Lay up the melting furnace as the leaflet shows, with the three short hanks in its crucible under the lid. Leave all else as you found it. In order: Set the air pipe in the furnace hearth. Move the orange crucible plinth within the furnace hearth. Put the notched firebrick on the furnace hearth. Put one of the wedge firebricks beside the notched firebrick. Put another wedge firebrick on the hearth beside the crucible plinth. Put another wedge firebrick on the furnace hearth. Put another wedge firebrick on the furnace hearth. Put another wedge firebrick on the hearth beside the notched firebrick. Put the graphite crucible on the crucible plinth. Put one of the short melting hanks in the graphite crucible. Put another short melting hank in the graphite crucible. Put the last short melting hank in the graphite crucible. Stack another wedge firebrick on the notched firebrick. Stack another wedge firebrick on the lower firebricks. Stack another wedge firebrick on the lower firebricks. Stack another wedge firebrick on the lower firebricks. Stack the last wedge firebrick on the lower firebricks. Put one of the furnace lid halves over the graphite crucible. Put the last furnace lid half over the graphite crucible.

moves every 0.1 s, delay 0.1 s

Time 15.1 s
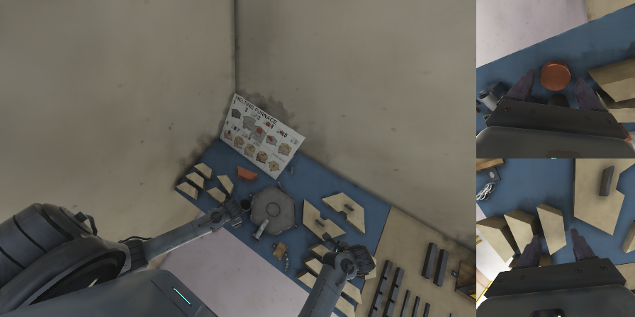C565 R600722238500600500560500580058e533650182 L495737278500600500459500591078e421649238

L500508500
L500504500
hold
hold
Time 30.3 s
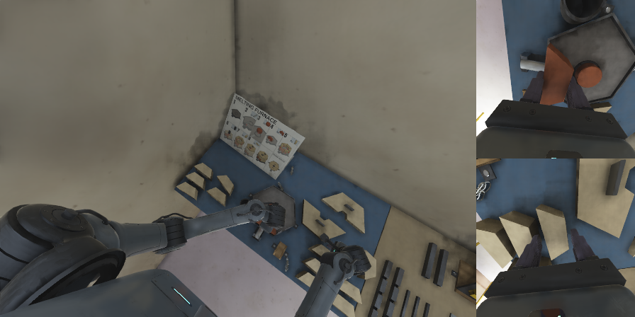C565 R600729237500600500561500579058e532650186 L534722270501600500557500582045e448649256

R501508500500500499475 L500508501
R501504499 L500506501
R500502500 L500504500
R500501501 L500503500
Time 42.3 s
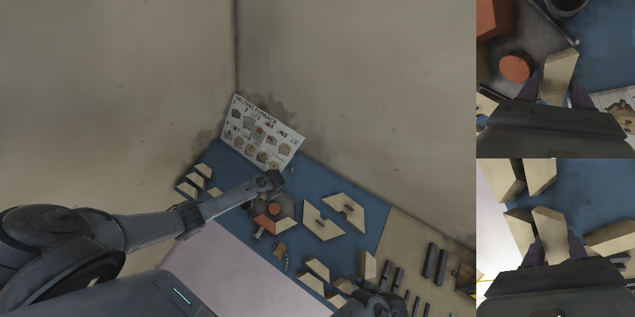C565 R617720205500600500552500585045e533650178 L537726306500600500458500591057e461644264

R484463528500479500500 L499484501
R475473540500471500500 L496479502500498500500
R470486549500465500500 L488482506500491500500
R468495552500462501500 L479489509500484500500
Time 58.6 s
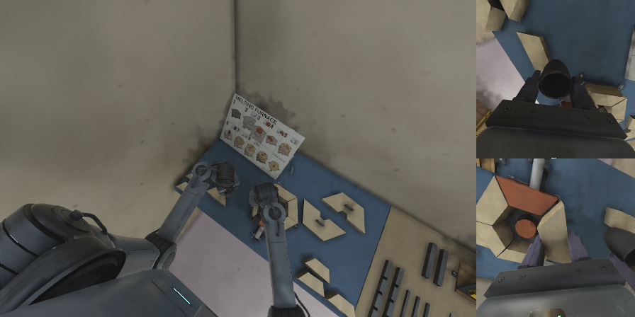C565 R524710289500600500400500510045e533647200 L490708305500600500591500541058e440650242

R501512499
R501515500
R502517500
R502517500
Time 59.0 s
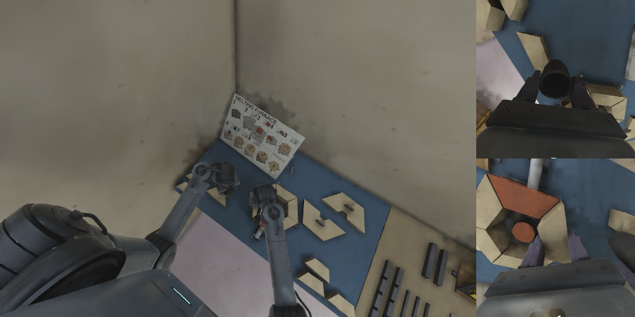C565 R525717289500600500400500510045e534647200 L490708305500600500591500541058e440650242

R502516500
R502514500
R501511500
R500509500
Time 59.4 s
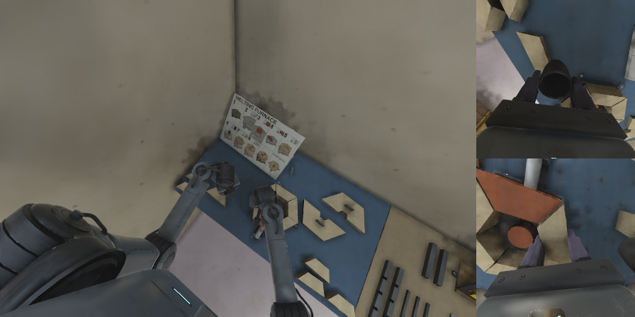C565 R526724289500600500400500510045e535646202 L490708305500600500591500541058e440650242

R500507500
R500504500
R500502500
R500502500
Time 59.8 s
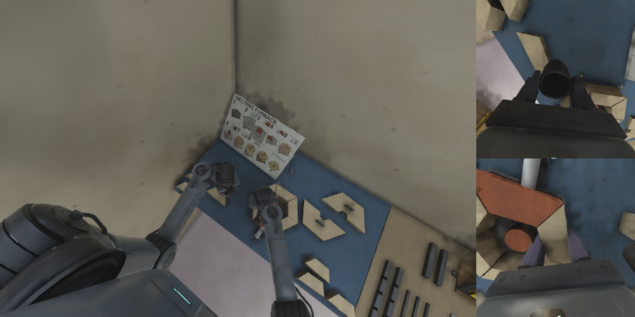C565 R526726289500600500400500510045e535646202 L490708305500600500591500541058e440650242

hold
R499501500500500500500
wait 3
R500499500
hold
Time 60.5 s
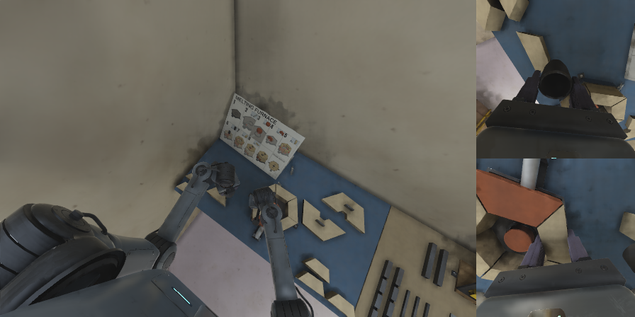C565 R525726289500600500400500510045e535646203 L490708305500600500591500541058e440650242

hold
hold
R500500501500500500512
R500501501
R499501500
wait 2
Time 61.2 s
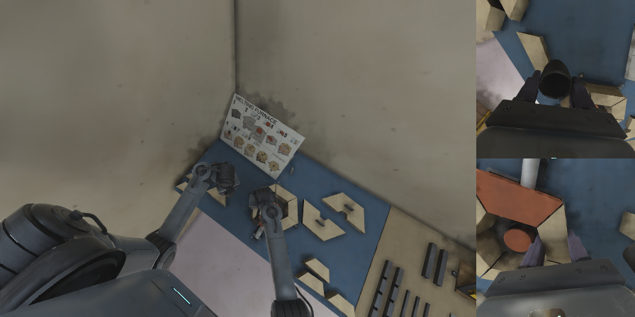C565 R525726289500600500400500510045e535646203 L490708305500600500591500541058e440650242

hold
hold
hold
R500498500
R500495500
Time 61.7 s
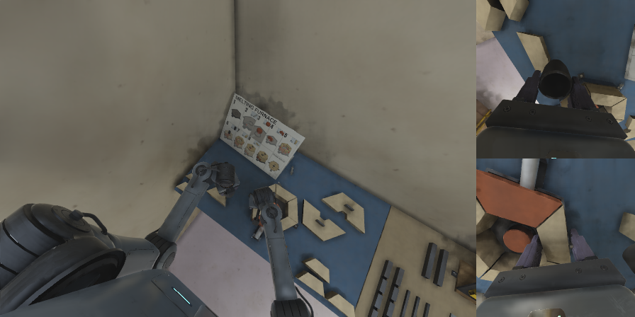C565 R525726289500600500400500510057e535646203 L490708305500600500591500541058e440650242

R501491500 L501499500
R502483498 L504497499
R505479492 L512494497
R510483483500501500500 L525489492
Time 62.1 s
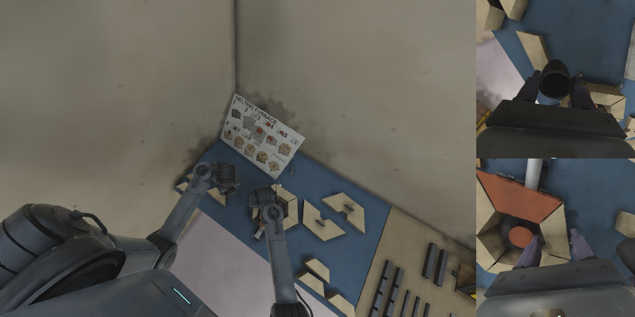C565 R526719287500600500400500510057e534647199 L492707304500600500591500541058e442650241

R517490472500502500476 L538487488
R523496462500502500500 L550488484
R526499455500502500500 L556491483
R528500451499503500500 L559495482
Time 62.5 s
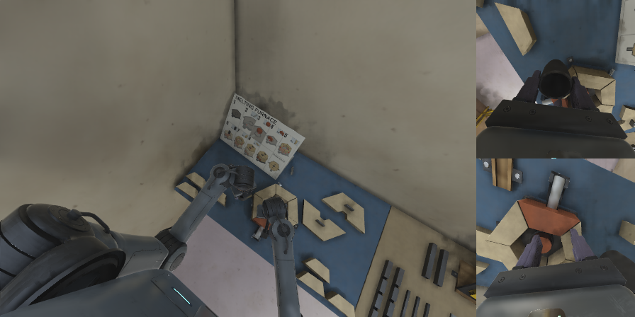C565 R535716272500600501401499513057e535650182 L513702298500600500591500541058e450649245

R529502450499503500500 L559498482
R529503451500503499500 L557500482
R529507451500502499500 L553504483
R529516452499502500500 L543512486
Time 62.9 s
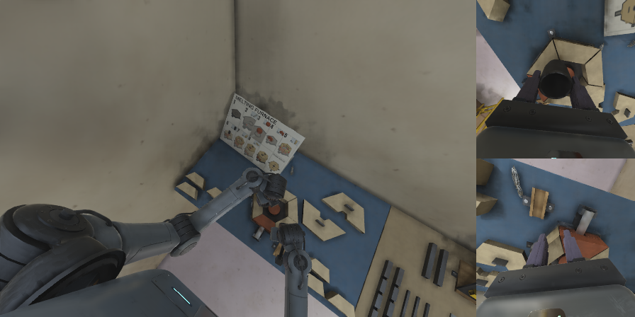C565 R548718250500600500401500517033e532649162 L538703290499600500591500541058e461645258

R526523455499503500500 L530516491
R521527463500502500500 L515514496
R515525473500501500500 L505509499
R509516485500501500500 L501504500
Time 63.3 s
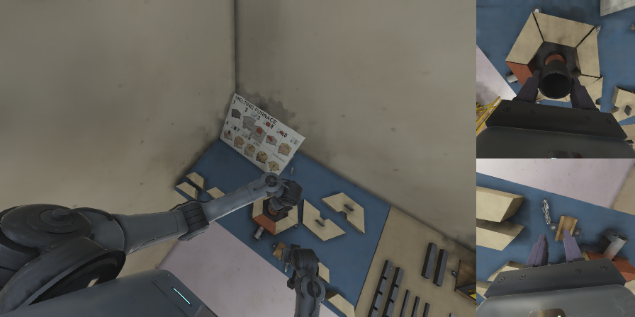C565 R558729233500600500402500520033e531647152 L546709287500600500591500541058e465642265

R504507494 L500501501
R501503498
L500500500
hold
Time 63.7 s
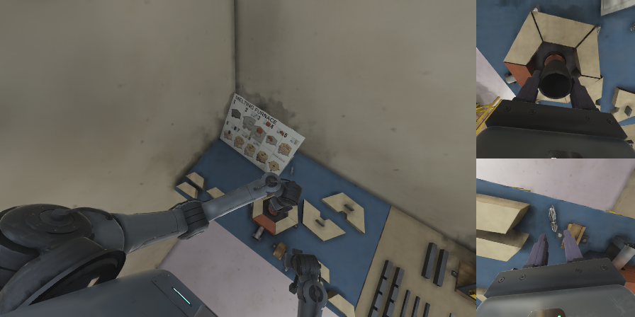C565 R559731231500600500402500520033e531647151 L546709288500600500591500541058e465642265

hold
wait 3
R501508500500504500500 L500503499
R502516500500507500500 L500506498
R502520500 L500508499
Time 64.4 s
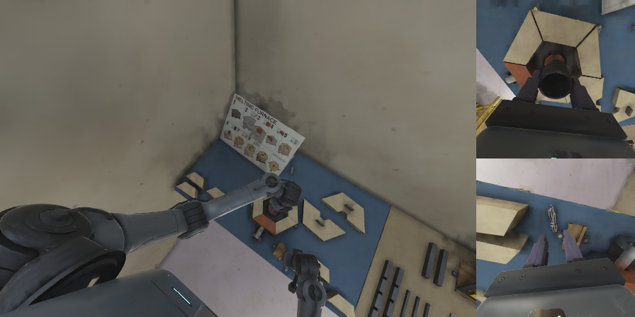C565 R559734231500600500403500525033e532647152 L546711287500600500591500541058e465642266

R501519500 L500508500501500500500
R501514500 L500507500
R500509500500500500474 L500506500
R500507500 L500505500
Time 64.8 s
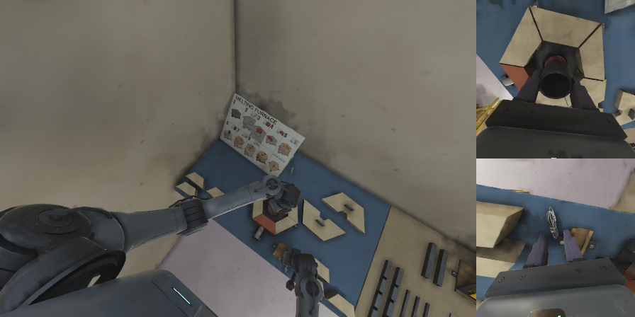C565 R560739232499600500403499526033e534648154 L546714287500600500591500541058e464642267

R500508500 L500503501
hold
hold
hold
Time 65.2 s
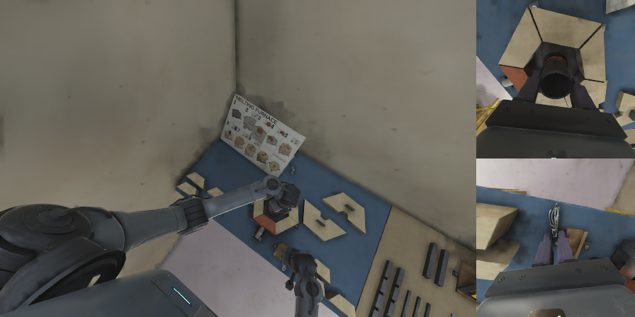C565 R558739232497600501403497525014e533648154 L546715287500600501591500541058e465642268

R502500500500500500500 L502499500
hold
hold
hold
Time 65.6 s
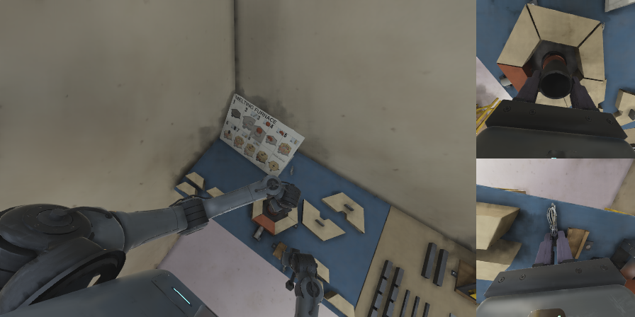C565 R558739232497600501403496525012e532648154 L547714287500600501591500541058e465642268

hold
hold
R503503499499501497517 L499501500500500500512
R506506498498502495500 L499502500
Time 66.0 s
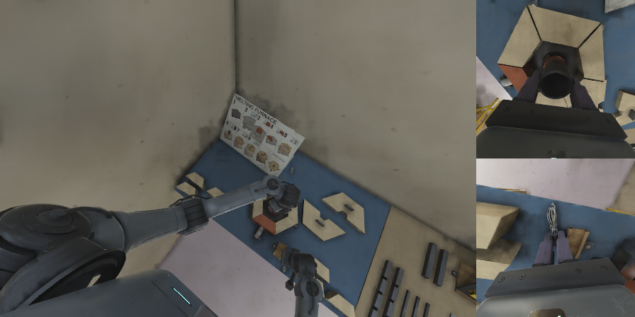C565 R558740232499600501403499525012e534648154 L546714287500600501591500541058e464642268

R506505497499501496500
R505505497499501498500 L500500500
R500502498 L499498499
R497498498 L498493500
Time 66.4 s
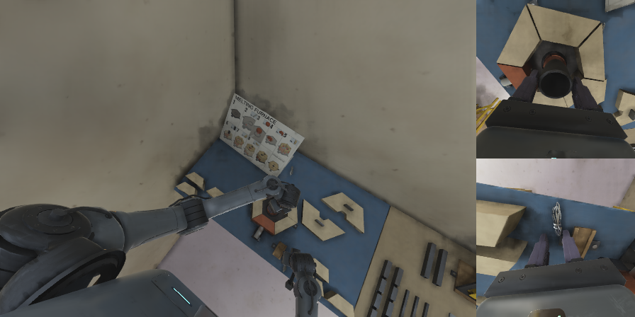C565 R560740232503600500404503527029e536647153 L546714287500600501591500541070e464642268

R499489494499501500500 L498483500
R504481492500502500500 L498475501500499500500
R504484492500502500500 L489475503500495500500
R502491495 L477481506500491500500
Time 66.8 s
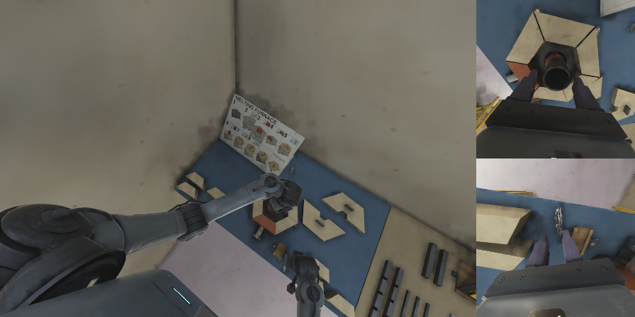C565 R561734229503600499404503529029e533646149 L544705288501600500590499544070e463644261

R500496497 L462490511500486501500
L451497514500481501500
L445500515500479500500
L443501516500478500500
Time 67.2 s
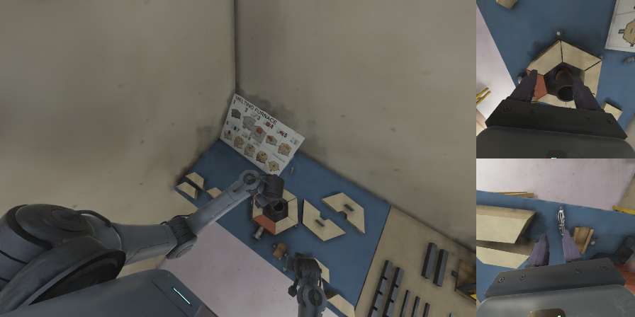C565 R561733228503600499404503529029e533646148 L524702293501600500575499566070e451649250

L443501517500477501500
L444501516500478501500
L445500516500478500500
L447500515500479500500
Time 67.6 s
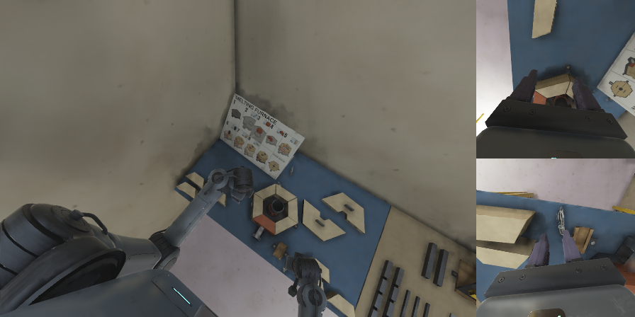C565 R561733228503600499404503529029e533646148 L499702300500600500548500588070e440650238

L455502513500482500500
L465503510500486500500
L478502506500492501500
L490502503500496501500
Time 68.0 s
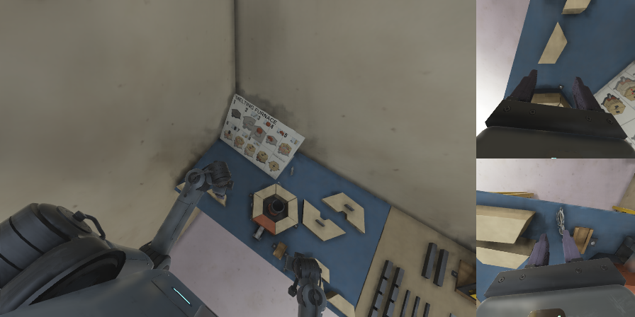C565 R561733228503600499404503529029e533646148 L483703305500600500528500596070e437649233

L497501502
hold
L499500500
hold
L500500500
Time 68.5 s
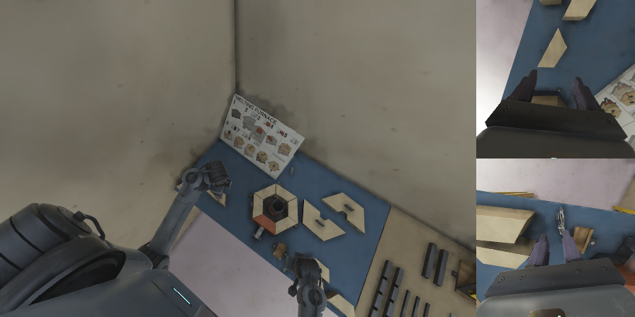C565 R561733228503600499404503529029e533646148 L482703305500600500527500596070e436649233

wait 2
R495502500500508501500
R491504500501514503500
R492509500501510502500
R497512500
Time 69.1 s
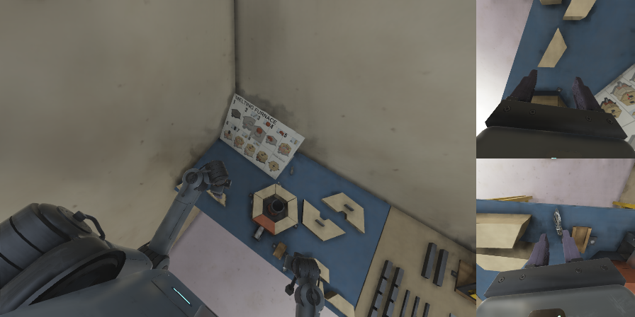C565 R559733228500600500408500539029e529646149 L482703305500600500527500596070e436649233

R501514500
R500514500
R499510500
R500506500
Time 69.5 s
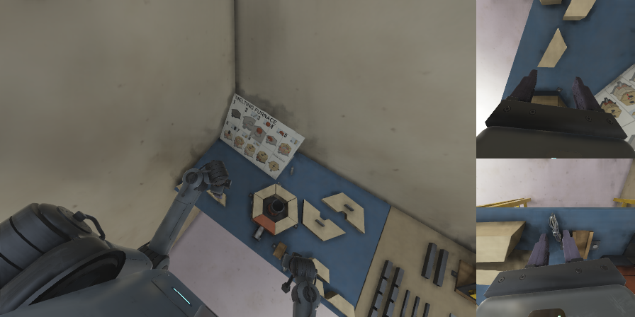C565 R558740228500600500409500542029e531647151 L482703305500600500527500596070e436649233

hold
R500501500
R500500500500500500477
R500501500
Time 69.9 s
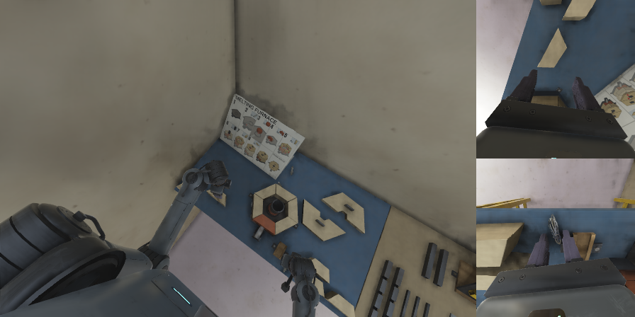C565 R559741228500600500409500542029e531647151 L482703305500600500527500596070e436649233

hold
hold
hold
hold
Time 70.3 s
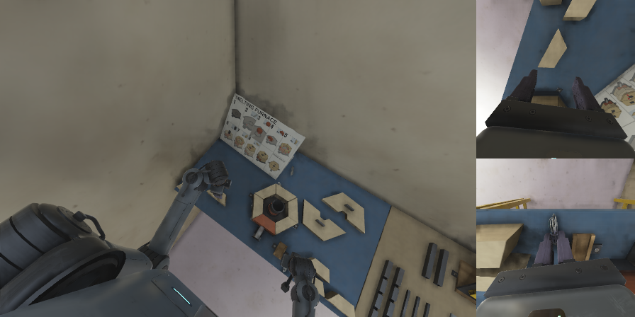C565 R559741228500600500409500542013e531647151 L482703305500600500527500596070e436649233

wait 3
R500497501
R500494502
R500485507502499499500
R499474515506498498500
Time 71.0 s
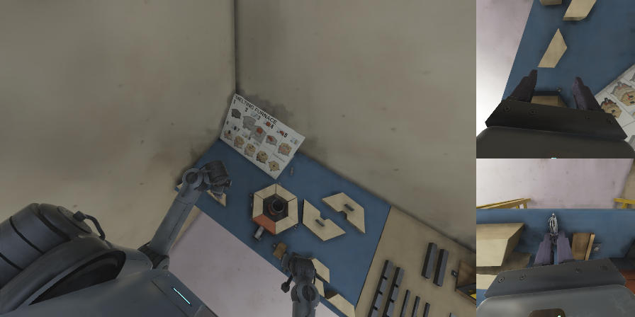C565 R559739229501600500409500542013e531647150 L482703305500600500527500596070e436649233

R497464527511497496500
R495457540516496493500
R494453550520494492500
R494450555523493492500
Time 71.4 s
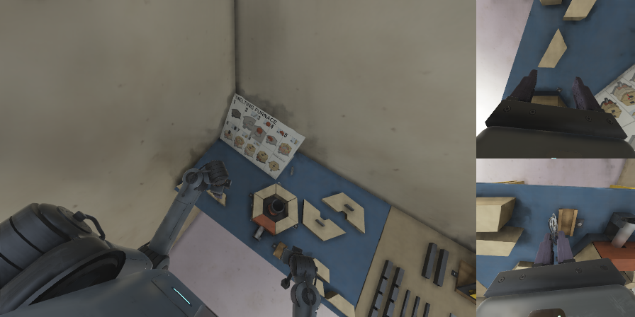C565 R557722243508598520407500536013e536645146 L482703305500600500527500596070e436649233

R493450557524493492500
R492451558525493492500
R491458558525493493500
R491466557525493494500
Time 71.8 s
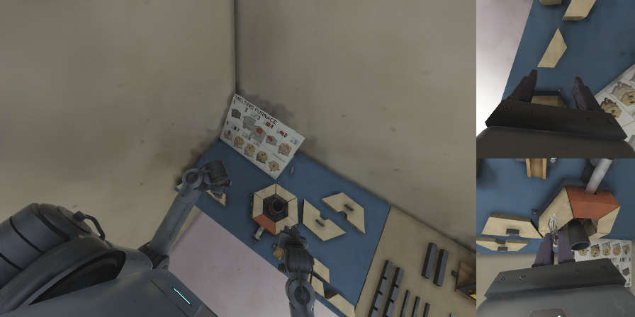C565 R554700268515582555403500526013e544646149 L482703305500600500527500596070e436649233

R491477556525493495500
R491486553525493496500
R492493544521494496500
R494498534516495497500
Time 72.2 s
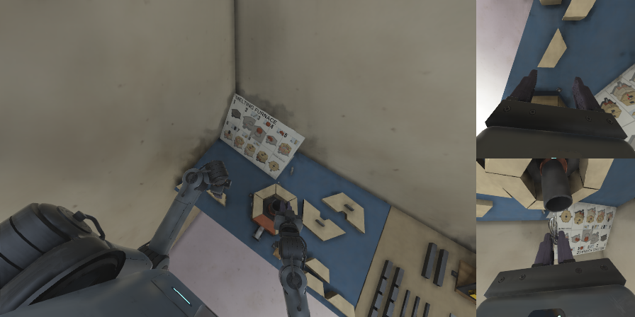C565 R550691292513556582401500516013e545648158 L482703305500600500527500596070e436649233

R496501521510497499500
R498503509505499500500
R499503503
hold
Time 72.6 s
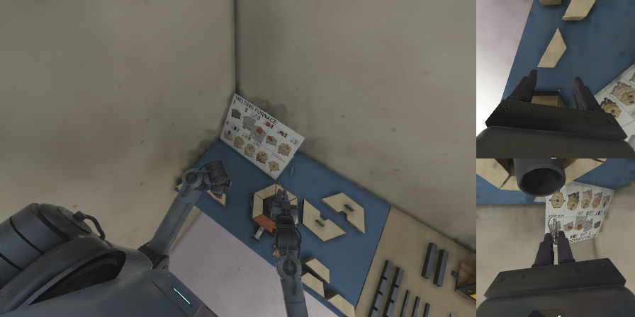C565 R548691300511544589401500513013e544649162 L482703305500600500527500596070e436649233

R500500501500499500500
hold
hold
hold
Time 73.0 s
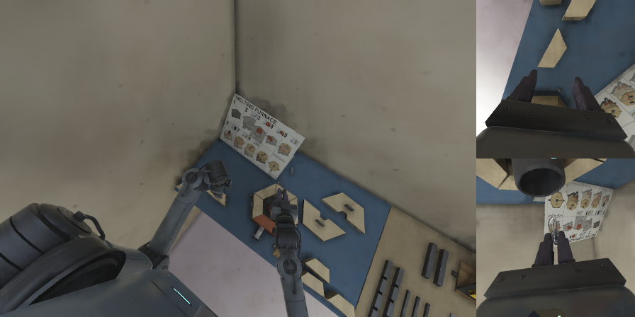C565 R548691300510544589401500512013e545649163 L482703305500600500527500596070e436649233

hold
R501502497
R501505494
R500509493
R500512493
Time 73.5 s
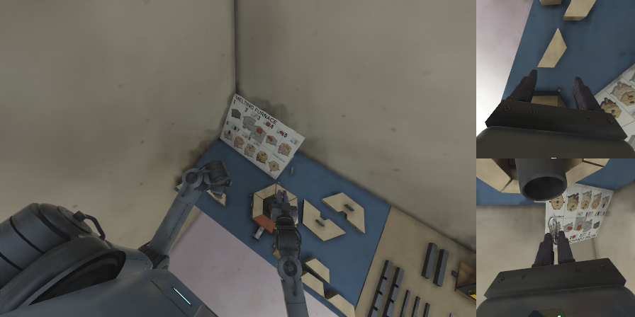C565 R548693298510544589401500512013e545649161 L482703305500600500527500596070e436649233

R499515493
R499517492
R499516492
R499515492
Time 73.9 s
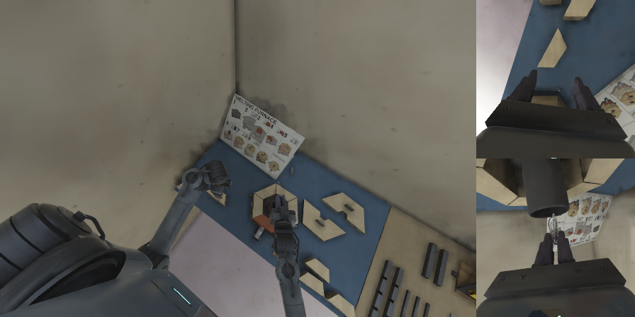C565 R548700295510544589401500512013e544648160 L482703305500600500527500596070e436649233

R499512494
R499510495
R500506497
R500504499
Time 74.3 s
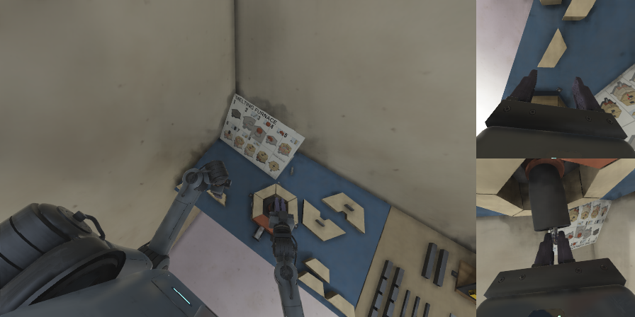C565 R548705293510544589401500512013e544648159 L482703305500600500527500596070e436649233

hold
R500500500
hold
hold
R500499500501500500513
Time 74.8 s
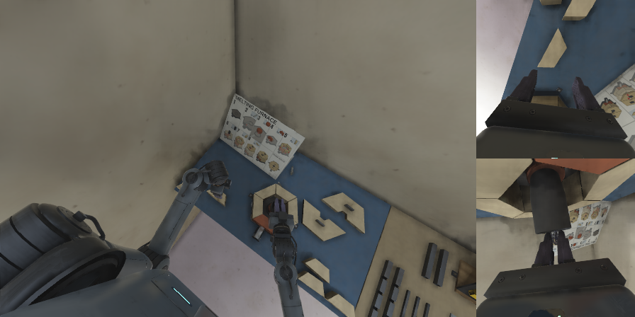C565 R548705292510544589401500512013e544648159 L482703305500600500527500596070e436649233

hold
hold
hold
hold
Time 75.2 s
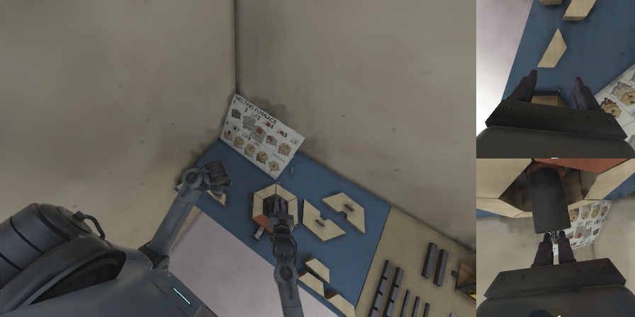C565 R548705292510543589401500512027e544648159 L482703305500600500527500596070e436649233

hold
hold
hold
R502498500499500500500
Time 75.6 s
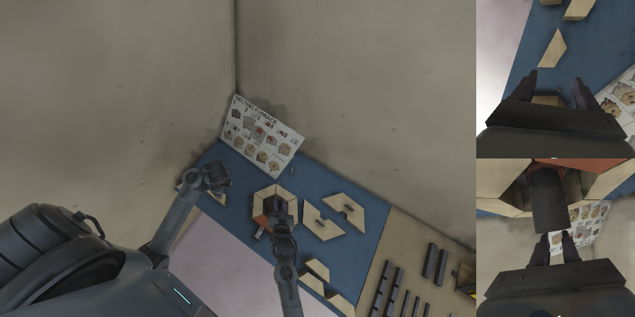C565 R548705292510543589401500512026e544648159 L482703305500600500527500596070e436649233

R504495499498500500500
R512488497494500501500
R524480494488501502500
R537473492482501502500
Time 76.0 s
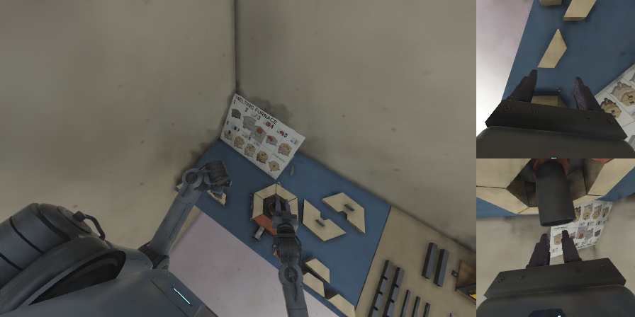C565 R553700291510552585401500512026e548647157 L482703305500600500527500596070e436649233

R545472489477500503500
R549478487475500503497
R549488486476500503497
R547496486477501503500
